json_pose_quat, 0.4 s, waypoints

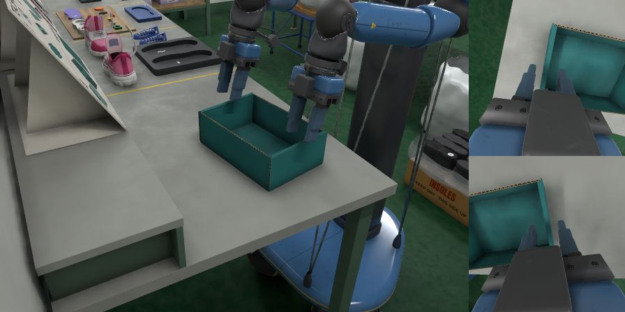R 411 -56 114, 28 1 -96, 8 -100 1, 40. L 394 183 114, 28 3 -96, 8 -100 -1, 40. Base. Camera 931 723 558, -47 -68 -56, -83 56 0
{"right": {"position": [0.411, -0.056, 0.114], "rotation": [0.000, 0.989, 0.038, 0.141], "gripper": 0.040}, "left": {"position": [0.394, 0.183, 0.114], "rotation": [0.010, -0.989, -0.040, -0.141], "gripper": 0.040}, "base": [0.000, 0.000, 0.000]}

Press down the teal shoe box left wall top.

{"right": {"position": [0.412, -0.054, 0.152], "rotation": [-0.005, 0.988, 0.038, 0.150]}, "left": {"position": [0.395, 0.183, 0.153], "rotation": [0.005, -0.989, -0.036, -0.145]}}
